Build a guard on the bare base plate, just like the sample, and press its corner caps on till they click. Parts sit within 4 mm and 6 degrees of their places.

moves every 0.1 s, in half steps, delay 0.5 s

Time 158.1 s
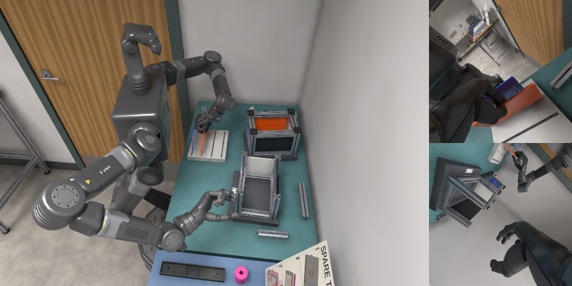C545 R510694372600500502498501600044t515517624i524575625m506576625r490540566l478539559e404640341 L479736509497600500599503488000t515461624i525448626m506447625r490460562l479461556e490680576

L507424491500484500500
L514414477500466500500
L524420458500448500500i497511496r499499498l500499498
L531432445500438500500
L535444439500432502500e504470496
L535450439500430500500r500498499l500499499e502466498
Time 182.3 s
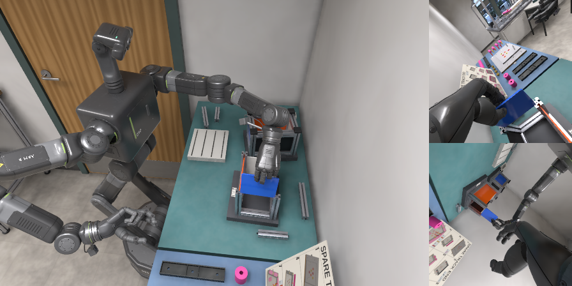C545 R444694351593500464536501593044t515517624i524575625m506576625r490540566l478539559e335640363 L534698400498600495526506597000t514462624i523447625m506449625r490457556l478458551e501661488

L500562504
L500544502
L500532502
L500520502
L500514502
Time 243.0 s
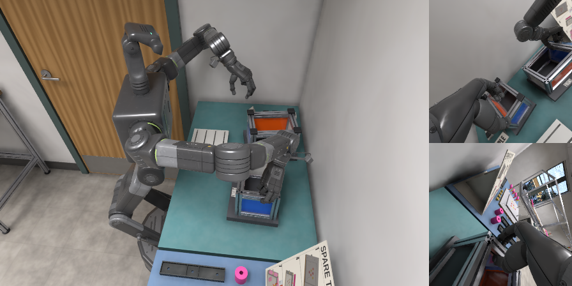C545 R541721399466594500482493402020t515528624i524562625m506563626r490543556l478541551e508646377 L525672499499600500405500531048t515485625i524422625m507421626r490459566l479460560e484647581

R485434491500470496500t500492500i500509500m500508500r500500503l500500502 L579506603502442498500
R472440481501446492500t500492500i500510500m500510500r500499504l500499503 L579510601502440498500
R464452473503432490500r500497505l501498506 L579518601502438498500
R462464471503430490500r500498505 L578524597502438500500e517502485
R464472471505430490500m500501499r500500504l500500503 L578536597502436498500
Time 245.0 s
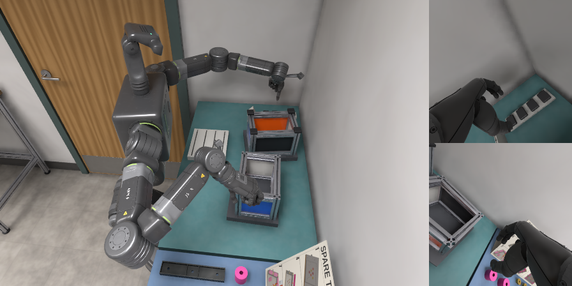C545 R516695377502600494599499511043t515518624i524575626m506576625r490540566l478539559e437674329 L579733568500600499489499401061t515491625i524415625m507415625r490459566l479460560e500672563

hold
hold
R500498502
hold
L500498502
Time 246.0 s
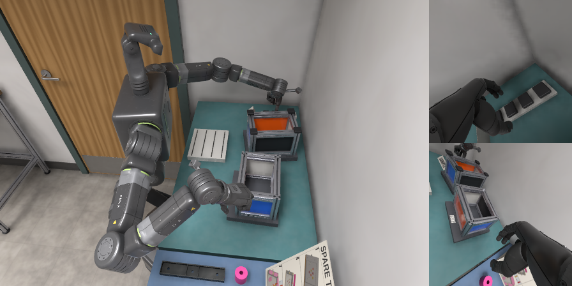C545 R511693371500600500588500548043t515518624i524575626m506576625r490540566l478539559e430684331 L580746568500600499493499400061t515491625i524415625m507415625r490459566l479460560e502680559

L498500502t500498500i500502500m500502500
L498514502t500495500i500505500m500505500
L498530504
L498540504t500496500i500505500m500505500
L500538502t500496500i500505500m500505500
L500530500t500496500i500505500m500505500
L498518502t500496500i500505500m500505500
L498508502t500496500i500505500m500505500
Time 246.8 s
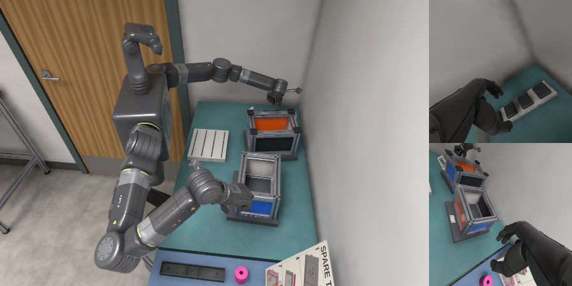C545 R511693371500600500588500548043t515518624i524575626m506576625r490540566l478539559e430684331 L580748568500600499493499400055t515489625i524419625m507418625r490459566l479460560e502682558

Lt499495500i500505500m500505500
Lt499495500i500505500m500505500
Lt500495500i500505500m500505500
Lt500495500i500505500m500505500
Lt500494500i500501500m500501500
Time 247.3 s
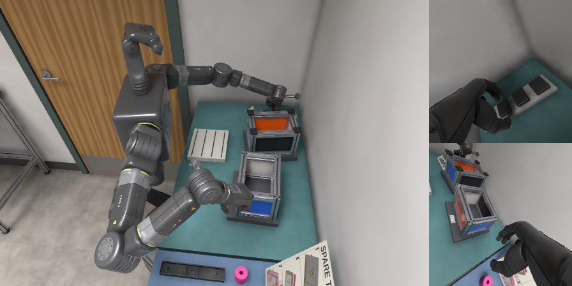C545 R511693371500600500588500548043t515518624i524575626m506576625r490540566l478539559e430684331 L580756568500600499493499400040t516482625i524427625m507427625r490459566l479460560e502686555

Lt501490498i500505499m499504498r500500499l500500499
Lt502480494i499510497m499509496r500500497l500500497
Lt503471490i498515495m499515494
Lr500500497
Li498516495m500515494r500500497l501499498
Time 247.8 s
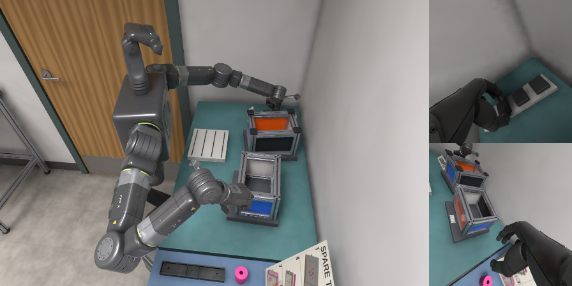C545 R511693371500600500588500548043t515518624i524575626m506576625r490540566l478539559e430684331 L580756568500600499493499400030t515477625i524432626m507432626r490459566l479460560e502686555

Lt502472490r500500497l501499498
Lm499514495r500500497l501499498
L498496502r500500497l500500498
L498476502
L498448500500502500500r500499497l500500498
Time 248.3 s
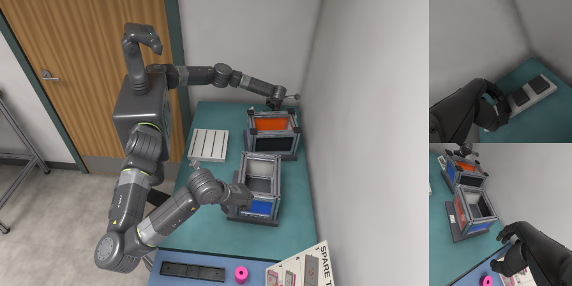C545 R511693371500600500588500548043t515518624i524575626m506576625r490540566l478539559e430684331 L580756568500600499493499400027t515475624i524433625m506433625r490459563l479460557e502686555

L498418498500508500500
L495398492500514500500e484444547
L486388475500524500500r499499498l500499499e477438554
L476388454500532500500e475438552
L464400431500538500500
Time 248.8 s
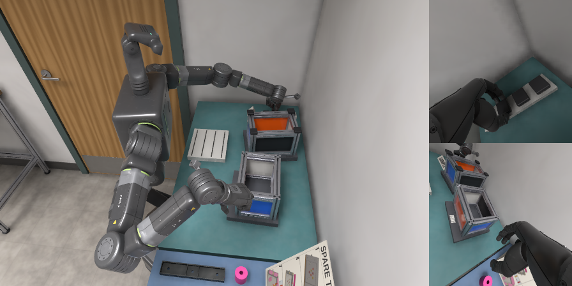C545 R511693371500600500588500548043t515518624i524575626m506576625r490540566l478539559e430684331 L580752568500600500492500400027t515475624i524433625m506433625r490459559l479460553e502684557

L455418414500540500500
L450434401500542502500
L449444391500544502500
L448454389498544502500e500474500
L446462387498544502500e502476496
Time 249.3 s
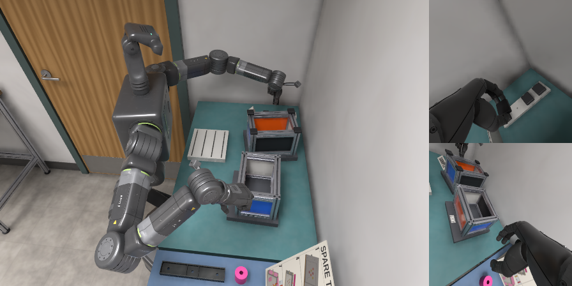C545 R511693371500600500588500548043t515518624i524575626m506576625r490540566l478539559e430684331 L575725559500600500470500405027t515475624i524433625m506433625r490458556l478458551e497670570

L444464385500546502500e509478487
L444468385500546502500e514484481
L446470385498546500500e516484475
L446472385498546502500e521482466
L446474383500546502500
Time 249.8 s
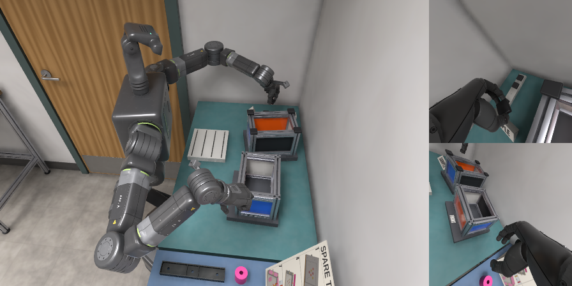C545 R510693371500600500588500548043t515518624i524575626m506576625r490540566l478539559e430684331 L563712532500600500437501422027t515475624i524433625m506433625r490458556l478458551e494663572

L446476385500544502500
L444478383498544500500
L444480385498544500500e527486440
L444484385498544500500e526482432
L444488385500542502500
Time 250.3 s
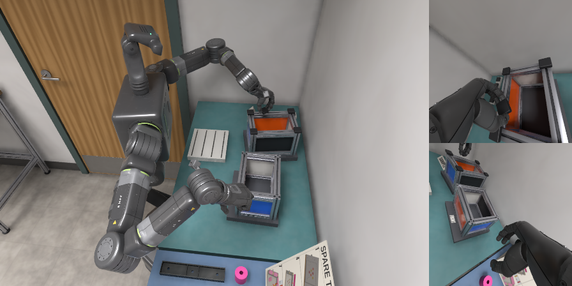C545 R510693371500600500588500548043t515518624i524575626m506576625r490540566l478539559e430684331 L550705505500600501413500450027t515475624i524433625m506433625r490458556l478458551e499659565

L446498387500540502500
L447506391498540500500
L461530418498534500500
L473548447498528500500
L488554477500518500500
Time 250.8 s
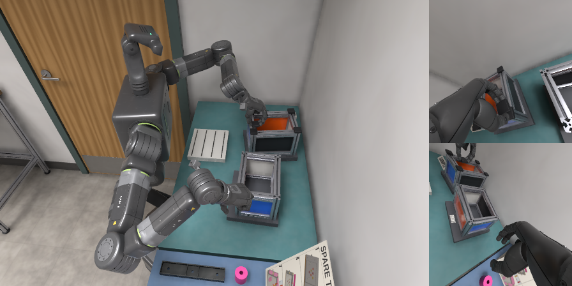C545 R510693371500600500588500548043t515518624i524575626m506576625r490540566l478539559e430685331 L534700472500600501401500490027t515475624i524433625m506433625r490458556l478458551e506655549

L494546495e502522496
L500528502498502500500
hold
hold
L500498502500500500500
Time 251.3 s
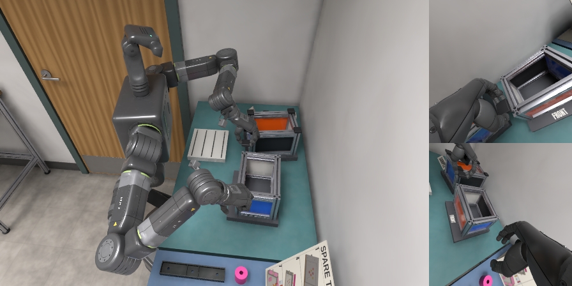C545 R510693371500600500588500548043t515518624i524575626m506576625r490540566l478539559e430685331 L525708453500600501401500517027t515475624i524433625m506433625r490458556l478458551e510660536

hold
hold
L502500502498498498500
L502502502
L502504502500498498500
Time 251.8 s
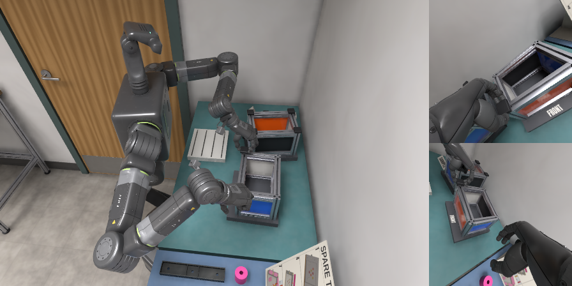C545 R510693371500600500588500547043t515518624i524575626m506576625r490540566l478539559e429684331 L525712453500600500402500518027t515475624i524433625m506433625r490458556l478458551e510662537

hold
L500502502
L500504502
L498506502
L500508502
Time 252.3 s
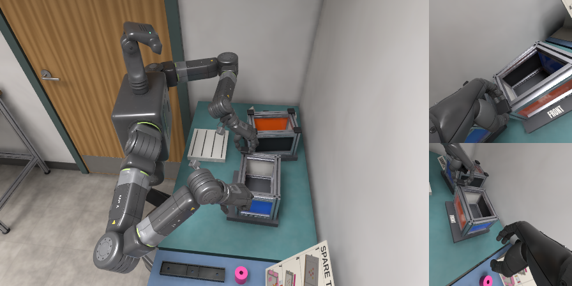C545 R510693371500600500588500548043t515518624i524575626m506576625r490540566l478539559e429684331 L526713453501600500402501517027t515475624i524433625m506433625r490458556l478458551e510662537

L500508502
L500506502
hold
hold
hold
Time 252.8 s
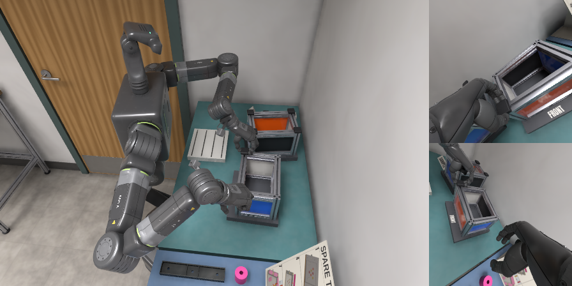C545 R510693371500600500588500548043t515518624i524575626m506576625r490540566l478539559e429684331 L526714453502600500401501517027t515475624i524433625m506433625r490458556l478458551e510663536

Lt501484496i498509498m500508497
Lt500499500i500501500m500501500
Lt500501500i500499500m500499500
Lt500501500i501498500m500498500
Lt500501500i500498500m500498500
Lt500502500i500497500m500498500
Lt500505500i500495500m500495500r500501502l500501502
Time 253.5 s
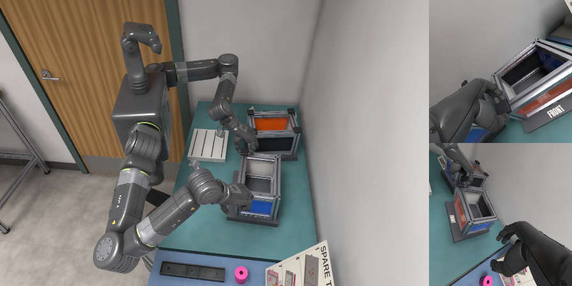C545 R510693371500600500588500548043t515518624i524575626m506576625r490540566l478539559e429684331 L526715453502600500401501517028t514476624i523433625m506433625r490458556l478458551e510664536

Lt501504500r500502506l500501503
Lt501502500i500497500
Ll501501505
L500498502r500500502l501501504
L500492502r500500502l501501504
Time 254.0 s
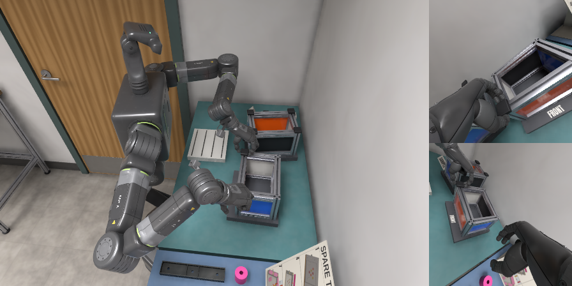C545 R510693371500600500588500548043t515518624i524575626m506576625r490540566l478539559e429684331 L526715453502600500401501517036t514480625i524428626m506429626r490458556l478459552e510664536

L500486502r500500502
L500482502r500500502
L492484505r500500502l500500501
L475484508
L463488509500500502500
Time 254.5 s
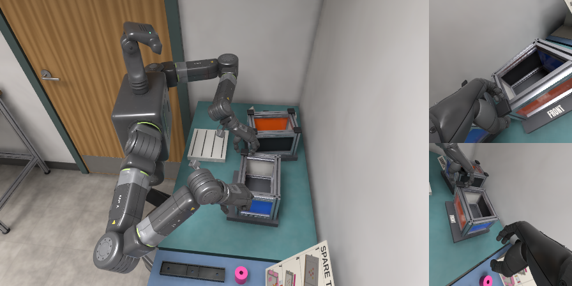C545 R510693371500600500588500548043t515518624i524575626m506576625r490540566l478539559e429684331 L526715453501600500401501517041t515482624i524425626m506426626r490460563l479460558e510663536

L463494509
L473500508500500502500
hold
R500498502 L498500504
hold
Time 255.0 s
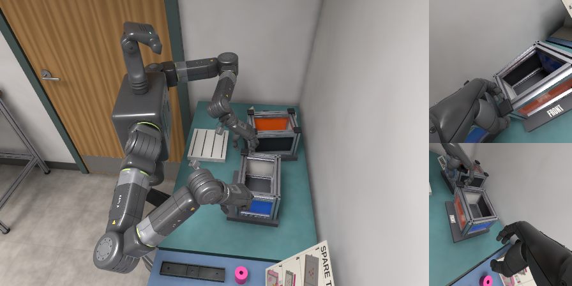C545 R510693371500600500588500548043t515518624i524575626m506576625r490540566l478539559e429684331 L522711453501600500401501517041t515482625i524425626m506425626r490460566l479461560e510662537

hold
hold
L498504502
L498508502
L498510502
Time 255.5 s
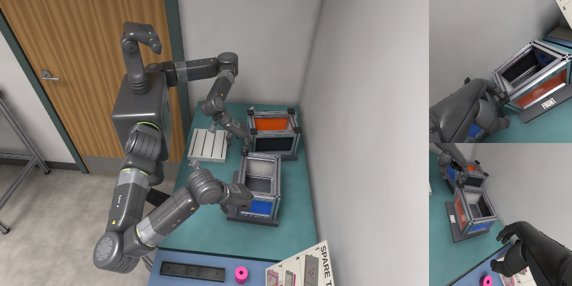C545 R510693371500600500588500548043t515518624i524575626m506576625r490540566l478539559e429684331 L518711454500600500401500517041t515482625i524425626m506425626r490460566l479461560e510662537

L500510502
L500514502m501499500
L500518502i500499500
L498522502
L498526504i500498500m501497501e500506496
L502500502500500500500i500497501e500502496
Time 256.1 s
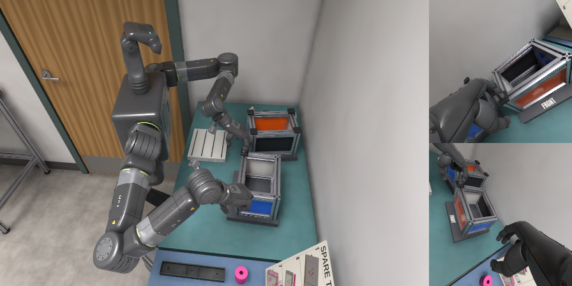C545 R510693371500600500588500548043t515518624i524575626m506576625r490540566l478539559e429684331 L518712454501600500401501517040t515482625i524426625m506426625r490460566l479461560e510663537

L500498504502500504500e500502498
L502500502m500497502
Lm500500501
Li500501500
hold
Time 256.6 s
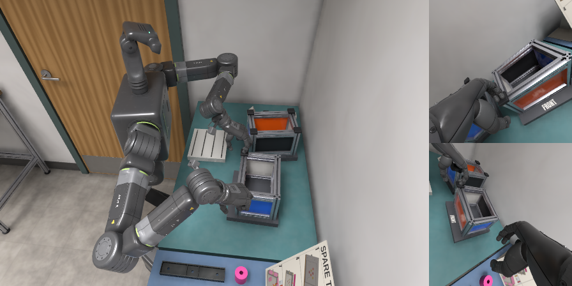C545 R510693371500600500588500548043t515518624i524575626m506576625r490540566l478539559e429684331 L518713454503600499401503517041t515482625i524426625m507426625r490460566l479461560e510663537

L500500504t500501500i500499500m499498500
L500476504500500504500t500507500i500492500m499491500
L501446506500496504500t500510500i500488500m499487500
L519428532498484502500i500491500m500491500
L538432566496470500500i500497500m500498500
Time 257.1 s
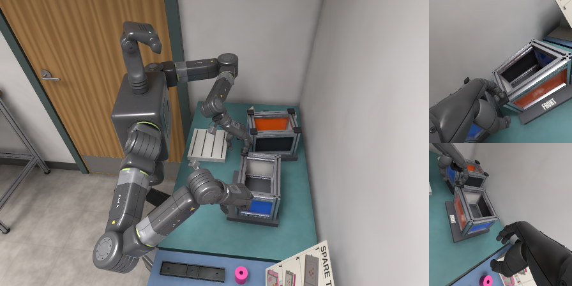C545 R510693371500600500588500548043t515518624i524575626m506576625r490540566l478539559e429684331 L518712454502600500401502517042t515482625i524425626m507425625r490460566l479461560e510663537

L558458595494460499500i500501500
L569484610494458499500e475498582
L574504617494458501500e471508582
L576510617494458499500e467512575
L574516615494456497500e468514567
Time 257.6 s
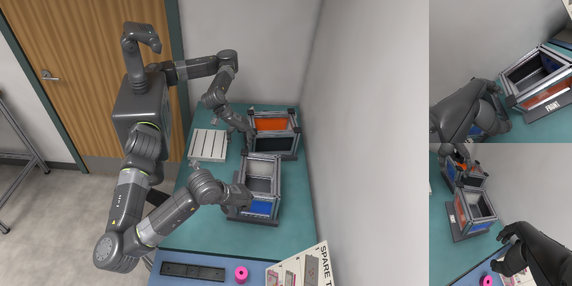C545 R510693371500600500588500547043t515518624i524575626m506576625r490540566l478539559e429683331 L523699462500600498400500503062t515491625i524414626m506414626r490460566l479461560e509658542

L572520615494456497500
L572518615494456497500
L572522615496454496500
L572526615496454496500
L570528613494454495500e482512524
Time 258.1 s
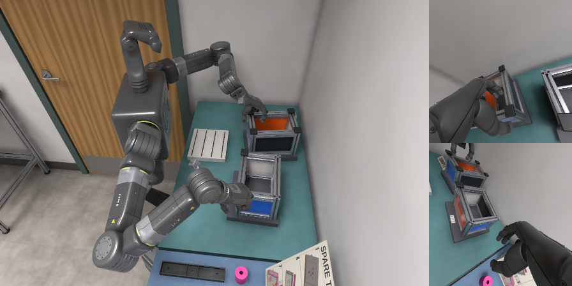C545 R510693371500600500588500548043t515518624i524575626m506576625r490540566l478539559e429684331 L541701488502600493405500469062t515492624i524415626m506415626r490460566l479461560e501660562

L572528615495454493500
L570528613497456494500
L570534613497456494500
L571536611497456494500
L569540608499456494500e509516487
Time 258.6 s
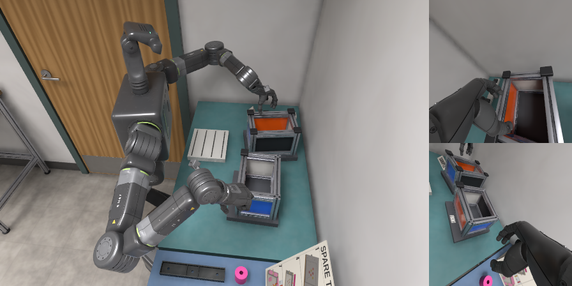C545 R510693371500600500588500548043t515518624i524575626m506576625r490540566l478539559e429684331 L561708520509599490427499431062t515492624i524415626m506415626r490460566l479461560e494665573

L569544606499456492500e516516477
L563558600499456492500e523524466
L558572591499458492500e528536454
L546588570501464494500e531542445
L530598545501470494500e527548442
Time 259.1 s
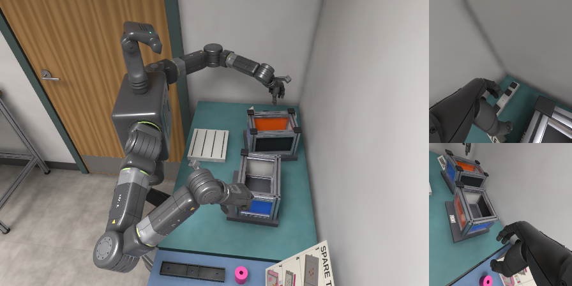C545 R510693371500600500588500547043t515518624i524575626m506576625r490540566l478539559e429684331 L578716546516598491455499410062t515492624i524415626m506415626r490460566l479461560e494669573

L514594519500480496500e519546449
L506578505500490496500
L500548498
hold
hold
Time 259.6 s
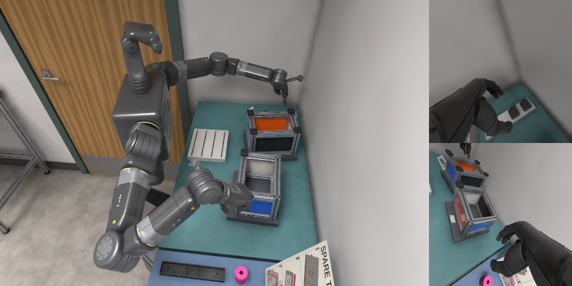C545 R511693371500600500588500547043t515518624i524575626m506576625r490540566l478539559e429684331 L591738567523597497490500401062t515492624i524415626m506415626r490460566l479461560e500678562

hold
hold
L500516502t500496500i500504500m500505500
L500534502t500495500
L498544500i500504500m500505500
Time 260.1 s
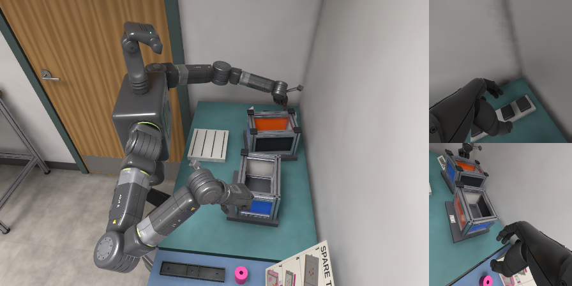C545 R510693371500600500588500548043t515518624i524575626m506576625r490540566l478539559e429684331 L592747567524597498492500400062t515492624i524415626m506415626r490460566l479461560e502684557

L498538500500498500500t500496500i500505500m500505500
L498528500t500496500i500505500m500506500
L498518502t500496500i500505500m500506500
L500506502t500496500i500506500m500506500
Lt500496500i500506500m500506500
Lt500496500i500506500m500501500
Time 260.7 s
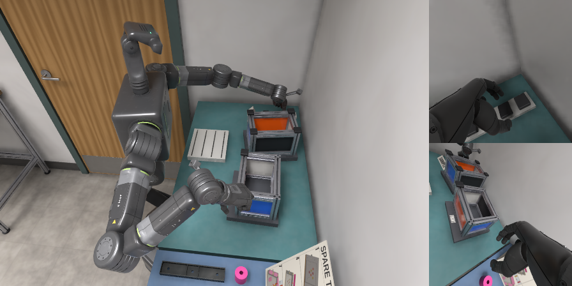C545 R511693371500600500588500548043t515518624i524575626m506576625r490540566l478539559e429684331 L592754567524597498493500400051t515487625i524420626m506421626r490460566l479461560e502688553

Lt500496500i500506500
Lt500495500i500506500
Lt500495500i500506500
Lt500495500i500501500
Lt500495499i499505499m500504499
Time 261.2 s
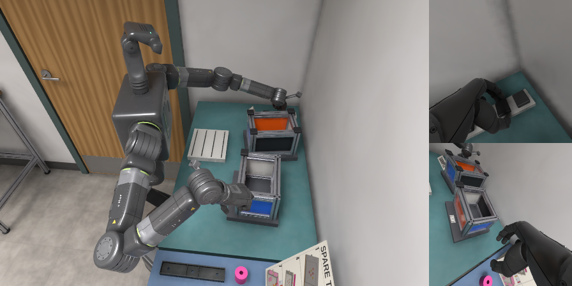C545 R510693371500600500588500548043t515518624i524575626m506576625r490540566l478539559e429684331 L592757567524597499493500400037t515481625i524429626m506428626r490460566l479461560e502689552

Lt501484496i498510497m500509497r500499498l500500498
Lt502475492i498516495m500514495r500500497l501500497
Lt503473491i498518494m500513495r500500497
Lt503473491i498518494m500514496r500500497l501499497
Lt504473491r500500497
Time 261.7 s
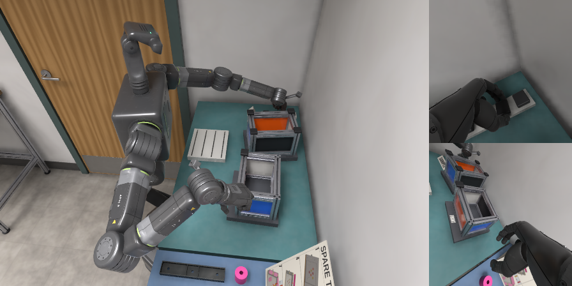C545 R510693371500600500588500548043t515518624i524575626m506576625r490540566l478539559e429684331 L592756567524597499493500400032t515476625i524432626m506427626r490460566l479461560e502689552

Ll500500498
Lr500499497l500500498
L500486500
L500460500498502500500r500499497l500499498
L500424502500504500500
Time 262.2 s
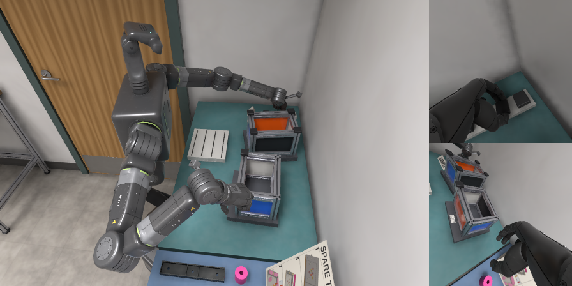C545 R510693371500600500588500548043t515518624i524575626m506576625r490540566l478539559e429684331 L592756567524597499493500400028t514475624i525434626m507430625r490460561l479460555e502689552

L498396502500510498500e489446553
L493382493500516500500t505472490m499512495r500499499l500499498e483438557
L489374483498522500500e479436556
L487376463498530500500
L483382442500536502500i497518494m499511496r500499499
